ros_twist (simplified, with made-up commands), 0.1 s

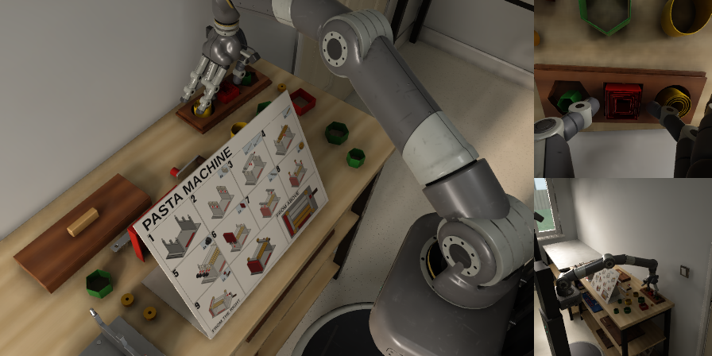R 751 -292 51, 2 3 -100, 18 98 4, 70, tips 0 -48 176, 30 123 159, 0 46 178, -30 120 161. Base. Camera 199 518 915, 27 -55 -79, -86 -50 5

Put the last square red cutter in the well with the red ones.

twist: {linear: {x: 0.000, y: 0.000, z: 0.060}, angular: {x: 0.00, y: 0.00, z: 0.00}}
gripper: {position: 0.072}
thumb: {thumb_x: 0.000, thumb_y: 0.000, thumb_z: 0.000}
index: {index_x: 0.000, index_y: 0.000, index_z: 0.000}
middle: {middle_x: 0.000, middle_y: 0.000, middle_z: 0.000}
ring: {ring_x: 0.000, ring_y: 0.012, ring_z: -0.011}
cmd_vel: {linear: {x: 0.000, y: 0.000}, angular: {z: 0.00}}
